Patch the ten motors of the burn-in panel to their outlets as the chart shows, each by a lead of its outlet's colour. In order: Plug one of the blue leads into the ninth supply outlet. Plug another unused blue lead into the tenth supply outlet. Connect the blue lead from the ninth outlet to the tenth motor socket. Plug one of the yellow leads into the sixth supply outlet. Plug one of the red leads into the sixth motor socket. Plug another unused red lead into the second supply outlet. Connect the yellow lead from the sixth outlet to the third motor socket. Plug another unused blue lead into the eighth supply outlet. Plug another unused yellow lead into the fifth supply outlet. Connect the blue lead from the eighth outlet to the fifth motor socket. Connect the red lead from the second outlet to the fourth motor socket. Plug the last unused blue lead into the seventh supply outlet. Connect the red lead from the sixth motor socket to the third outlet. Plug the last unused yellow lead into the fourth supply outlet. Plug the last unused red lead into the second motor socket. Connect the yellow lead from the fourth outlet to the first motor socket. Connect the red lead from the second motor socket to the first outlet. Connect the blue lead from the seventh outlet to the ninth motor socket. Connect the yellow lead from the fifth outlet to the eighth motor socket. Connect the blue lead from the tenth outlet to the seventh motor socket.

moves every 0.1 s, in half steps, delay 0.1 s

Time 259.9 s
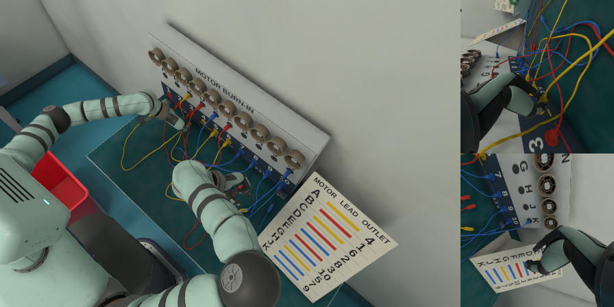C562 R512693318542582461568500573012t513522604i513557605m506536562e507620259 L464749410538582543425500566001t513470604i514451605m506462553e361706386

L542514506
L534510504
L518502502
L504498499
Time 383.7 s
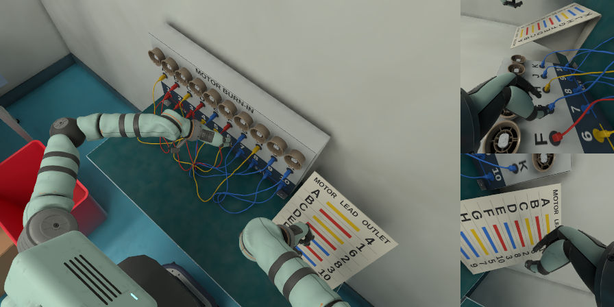C562 R550693285542582461569500573012t513522604i513557605m506536562e545620227 L499711373543579544413524542012t513478604i513443605m505464562e387683360

L474480481501464506500
L476480482503464507500
L476480480501462506500
L476478480501462506500
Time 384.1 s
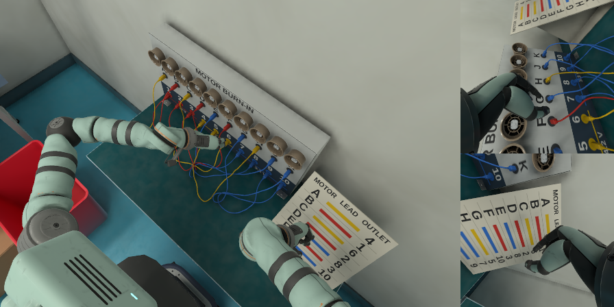C562 R550693285542582461569500573012t513522604i513557605m506536562e545620227 L492707369526580554404520518012t513478604i513443605m505464562e386682360

L476478482501464506500
L476480482500464508500
L474482481498464508500
L474482481498464508500
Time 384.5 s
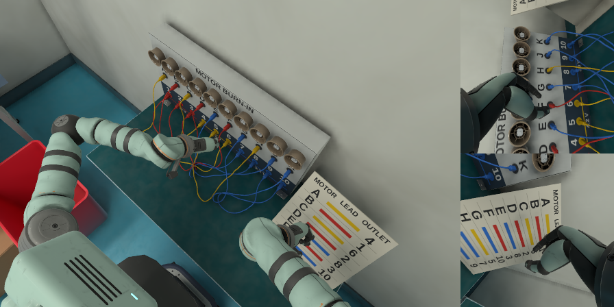C562 R550693285542582461569500573012t513522604i513557605m506536562e545620227 L486703366507580559402515490012t513478604i513443605m505464562e391680361

L476482482498464510500
L476482482496464509500
L476482482496464507500
L476480482496464507500
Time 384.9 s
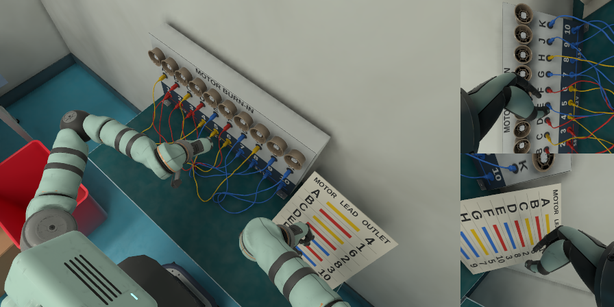C562 R550693285542582461569500573012t513522604i513557605m506536562e545620227 L480700363487581557407510464012t513478604i513443605m505464562e398676362

L473480483496464507500
L473480483494464507500
L476480482494464509500
L475482484494464509500
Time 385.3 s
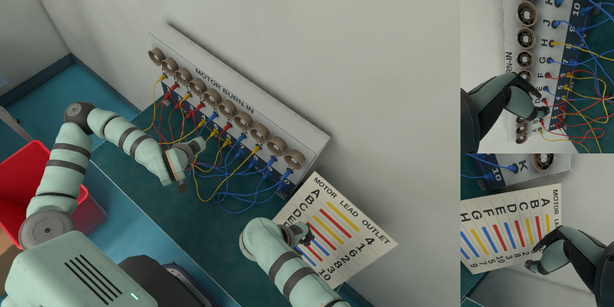C562 R550693285542582461569500573012t513522604i513557605m506536562e545620227 L474696359469582549420506440012t513478604i513443605m505464562e405665362

L478484487495470505500
L484486490495478503500e511448488
Le506472493
hold
